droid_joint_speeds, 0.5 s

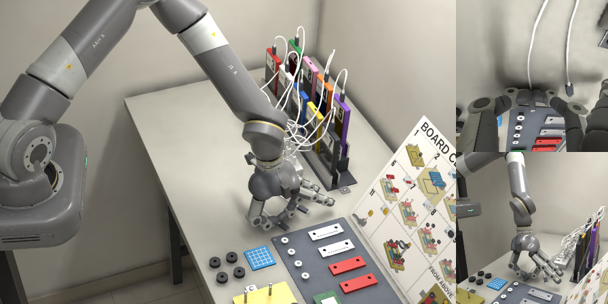R joints -50 57 -44 110 -106 -36 130, 584 99 5, 14 -8 -99, 90 41 10, 0, tips 0 -12 157, 30 126 156, 0 7 160, -30 127 155. Torso joints 843. Base. Camera 361 -1024 1251, 7 74 -67, 100 -9 1

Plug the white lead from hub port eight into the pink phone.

[0.21, -0.48, 0.22, 0.42, 0.67, 0.29, -0.72, 1.00, 0.000, 0.000, 0.000, 0.000, 0.000, 0.000, 0.000, 0.000, 0.000, 0.000, 0.000, 0.000, 0.000, 0.000, 0.000, 0.000]
